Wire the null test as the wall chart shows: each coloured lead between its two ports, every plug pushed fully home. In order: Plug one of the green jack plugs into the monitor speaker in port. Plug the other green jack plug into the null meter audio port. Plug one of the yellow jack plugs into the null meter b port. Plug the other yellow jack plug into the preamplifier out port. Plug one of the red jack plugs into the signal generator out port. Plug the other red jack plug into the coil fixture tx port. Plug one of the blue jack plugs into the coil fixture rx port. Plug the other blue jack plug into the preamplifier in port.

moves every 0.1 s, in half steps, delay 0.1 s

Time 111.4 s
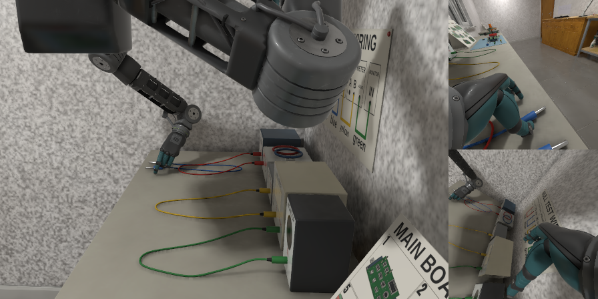C517 R530507452512599492537503593096t515488623i521606624m504606625r487607622e519511360 L441620580458591502504500600024t515480622i516427622m506456572r490460563e404522577

L495504507t500511490i499487493
L495504507t500507486i499488493
L497504507t499501491i500500492
L497502505t500496494i501504494
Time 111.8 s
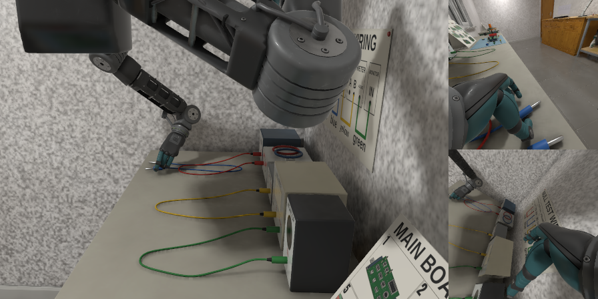C517 R530507452512599492537503593096t515488623i521606624m504606625r487607622e519511360 L441621581458591502504500600033t516485610i515419613m506456574r490460566e404522576

L499502504i501504496
L499504504t501496498i501504499
L501506506t501495499i501505500
L501506504i500505500
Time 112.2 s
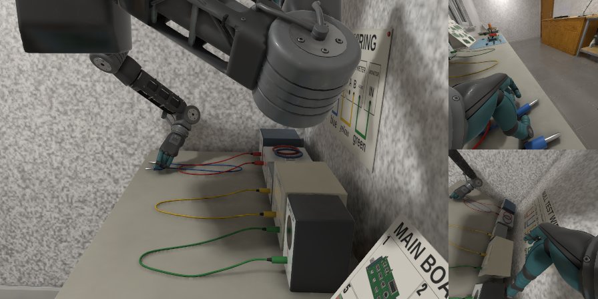C517 R530507452512599492537503593096t515488623i521606624m504606625r487607622e519511360 L440622582458591502504500600025t516481606i517426607m506456574r490460566e405523576

L501506506i500505500
L503508504t500498500i500505500
L502508502
Lt500499500
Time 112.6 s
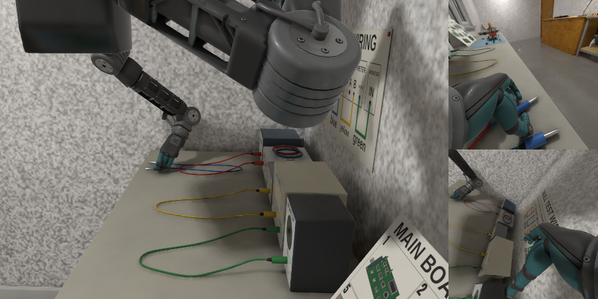C517 R530507452512599492537503593096t515488623i521606624m504606625r487607622e519511360 L441623583458591502504500600018t517477606i517432608m506456574r490460566e406524576

Lt500497500
L500500500t500498499i501504499m500500499
Lt500498500i500501500m500501500
L500502498500496500500t501496499i501504499m500500499r500500499
